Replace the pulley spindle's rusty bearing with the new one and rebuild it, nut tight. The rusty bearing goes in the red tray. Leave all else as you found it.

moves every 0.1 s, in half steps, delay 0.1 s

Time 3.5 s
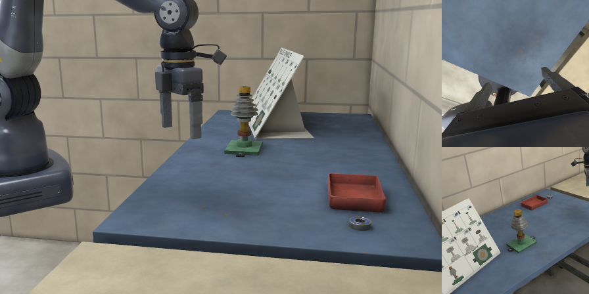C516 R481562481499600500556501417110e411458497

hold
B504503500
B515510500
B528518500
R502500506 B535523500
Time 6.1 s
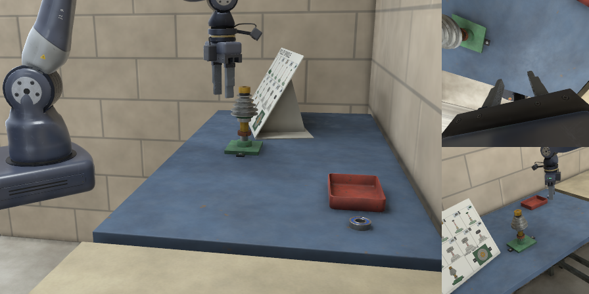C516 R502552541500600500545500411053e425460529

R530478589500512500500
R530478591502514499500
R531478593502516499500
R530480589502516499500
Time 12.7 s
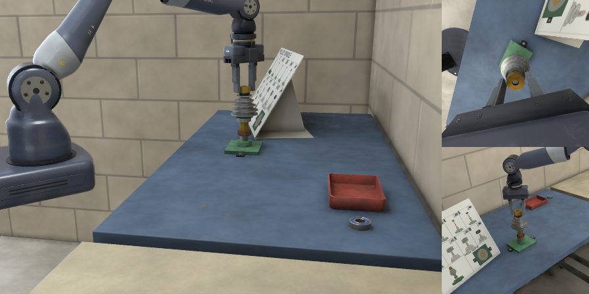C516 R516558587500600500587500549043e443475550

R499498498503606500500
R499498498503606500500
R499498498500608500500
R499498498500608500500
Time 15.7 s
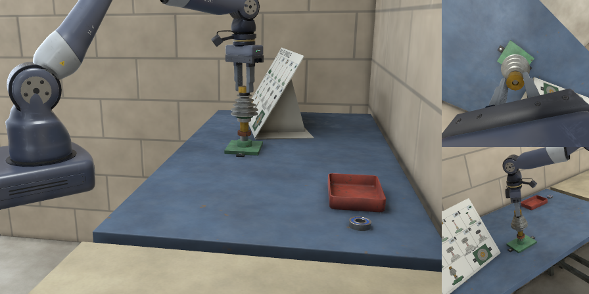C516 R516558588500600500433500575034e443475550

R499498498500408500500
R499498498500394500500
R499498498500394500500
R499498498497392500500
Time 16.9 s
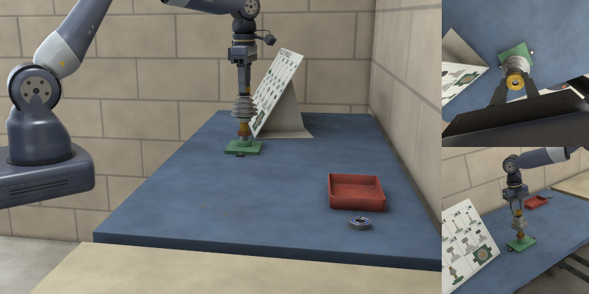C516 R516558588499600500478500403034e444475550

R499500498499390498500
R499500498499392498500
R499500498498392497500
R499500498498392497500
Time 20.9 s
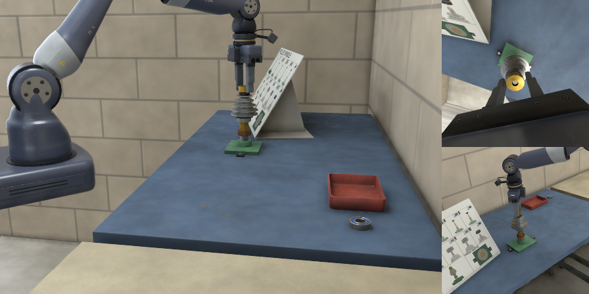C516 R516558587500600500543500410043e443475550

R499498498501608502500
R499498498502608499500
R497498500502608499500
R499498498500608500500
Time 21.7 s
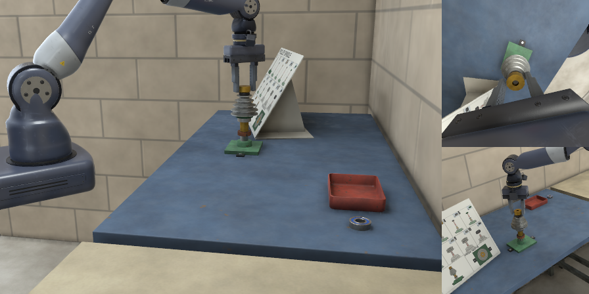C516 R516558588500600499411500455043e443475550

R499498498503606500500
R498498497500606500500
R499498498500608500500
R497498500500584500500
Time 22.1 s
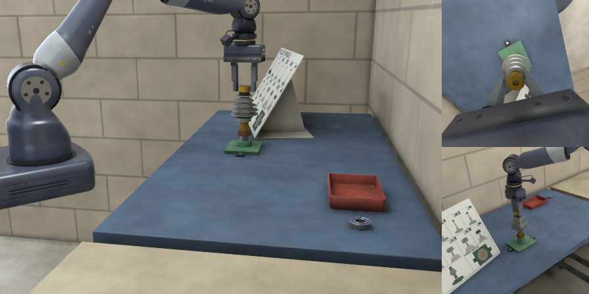C516 R516558587500600500410500544043e444475550

R499498498500538500500
hold
R499500498
R497500500500500500460
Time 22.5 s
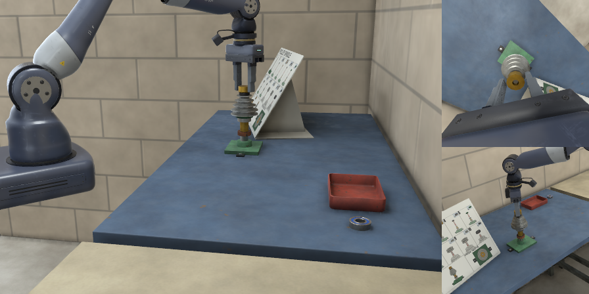C516 R516558587500600500433500574043e444475550

R497498500502500499460
R499498498502500499460
R499498498500500500500
hold
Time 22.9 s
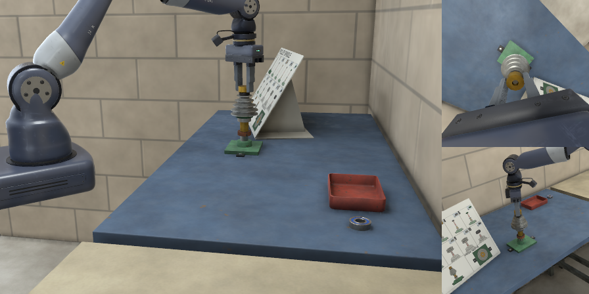C516 R516558588500600500433500574034e443475550

hold
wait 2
R499498498500454500500
R499498498500408500500
R499498498499394498500
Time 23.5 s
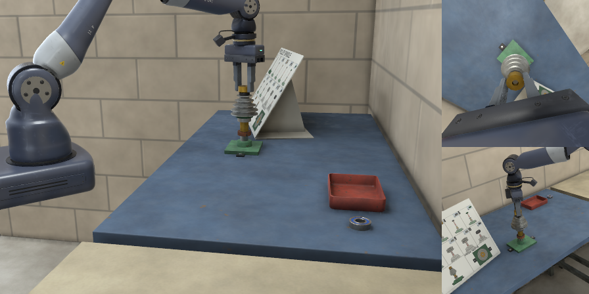C516 R516558588500600500417500556034e443475550

R499498498497394500500
R499498498497390500500
R499498498499392498500
R499498498499394498500
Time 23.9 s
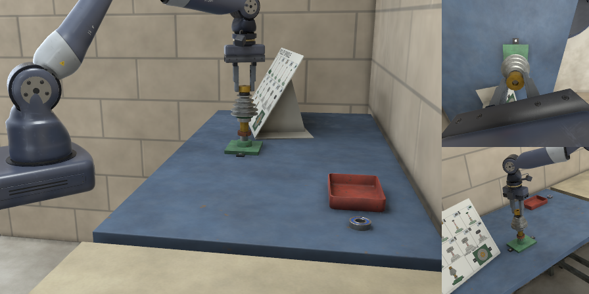C516 R516558588500600500401500488034e444475550

R499498498499392498500
R500498497499392498500
R500498497499394498500
R500498497498390497500
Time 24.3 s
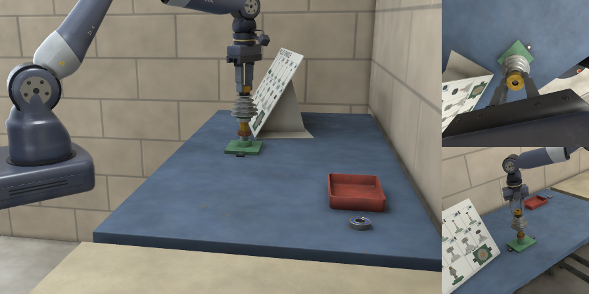C516 R516558588499600500449500414034e444475550

R499498498498392497500
R499498498499392498500
R499498498499392498500
R499498498499390498500
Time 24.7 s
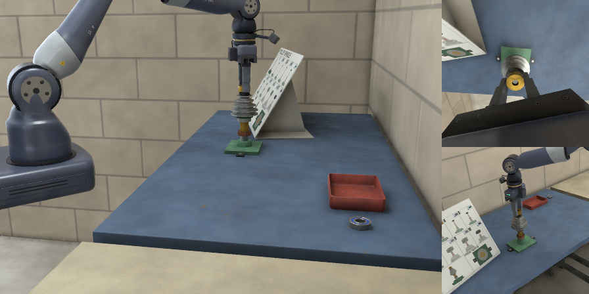C516 R516558587499600500529500404034e444475550

R499498498499392498500
R499498498499392498500
R499498498499392498500
R499498498499394498500
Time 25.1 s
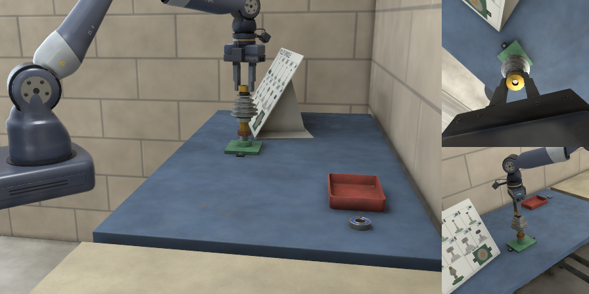C516 R516558587499600500590501456034e444475550

R499498498499392498500
R499498498500394497500
R499498498500392497500
R499498498500390497500
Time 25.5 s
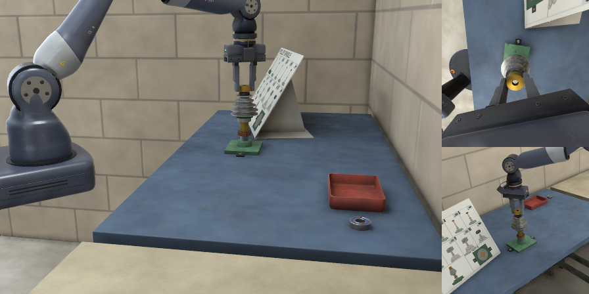C516 R516558587499600500594501535034e444475550

R499498498500390497500
R499498498500394497500
R499498498500392497500
R499498498500392497500
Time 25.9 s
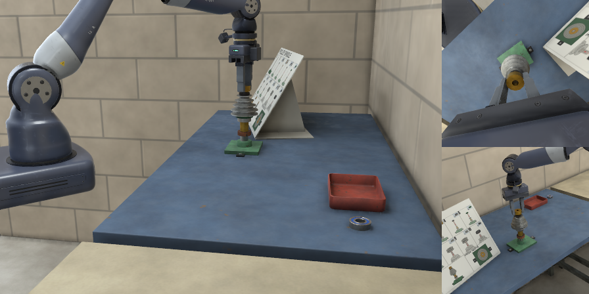C516 R516558587499600500537501593034e444475550

R499498498500402497500
R499498498500438497500
R499498498500478497500
hold
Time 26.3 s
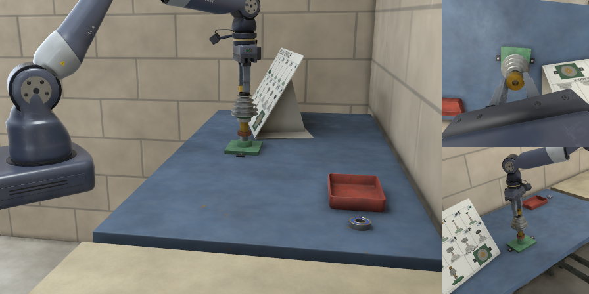C516 R516558588499600500480500598034e444475550

hold
R499498498502500499510
R499498498502500499509
hold
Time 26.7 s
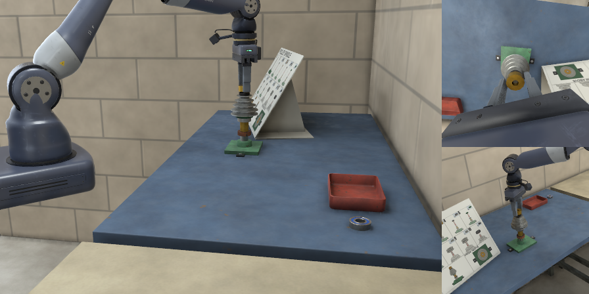C516 R516558588499600500479500598044e444475550

R499498498499500498500
R499498498499508498500
R499498498500546500500
R499498498501586502500
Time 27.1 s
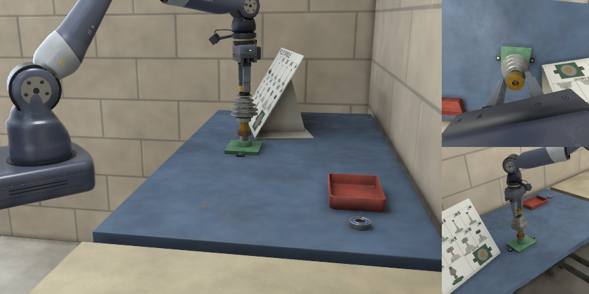C516 R516558587500600500487500599043e443475550

R499498498503602500500
R499500498502606499500
R499498498500608500500
R497498500500608500500
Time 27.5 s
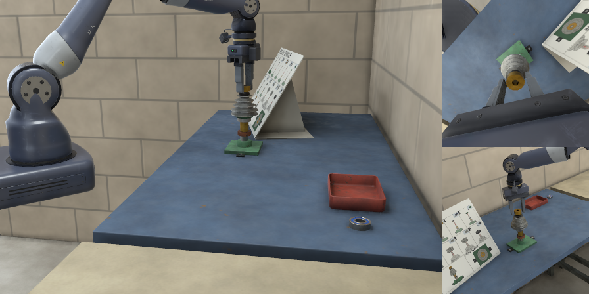C516 R516558587500600500560500580043e443475550

R497498500500606500500
R499498498503608500500
R499500498503606500500
R498500497500606500500
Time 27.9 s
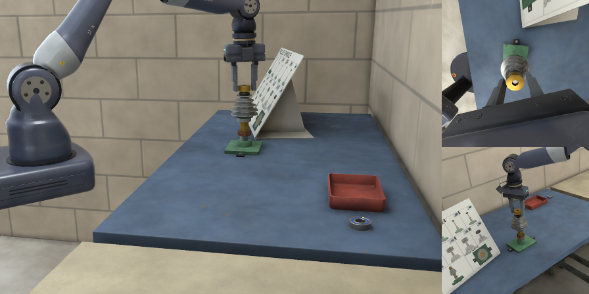C516 R516557587500600500599500510043e443475550

R499498498500608500500
R499498498503608500500
R499498498503606500500
R499498498500606500500
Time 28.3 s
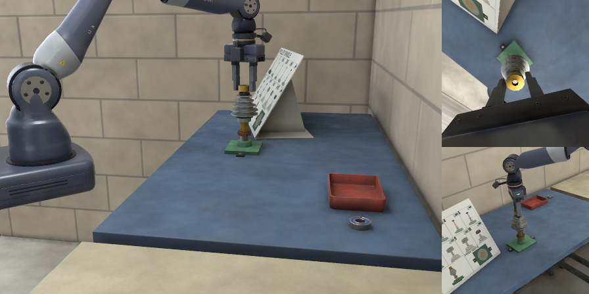C516 R516558587500600500575500433043e443475550

R499498498500606500500
R499498498503608500500
R499498498503608500500
R499498498500608500500
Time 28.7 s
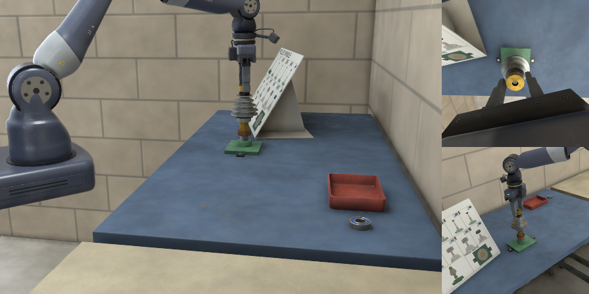C516 R516557587500600500503500400043e443475550

R497500500500610500500
R497500500502608499500
R499498498503606500500
R499498498503606500500
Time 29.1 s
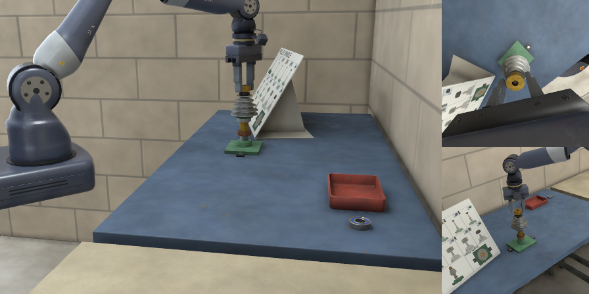C516 R516558588500600500429500430043e443475550

R499498498500608500500
R499498498500608500500
R499498498502608499500
R499498498502608499500
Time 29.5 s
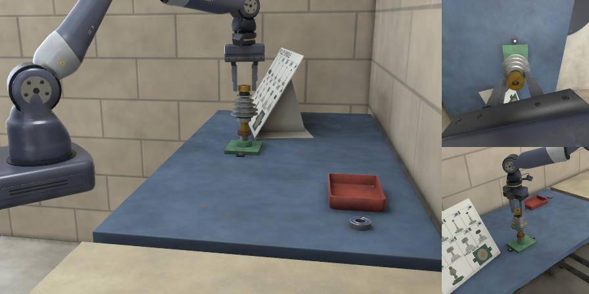C516 R516558587500600500400500504043e443475550

R499498498501608502500
R499500498501600502500
R499500498500564500500
hold
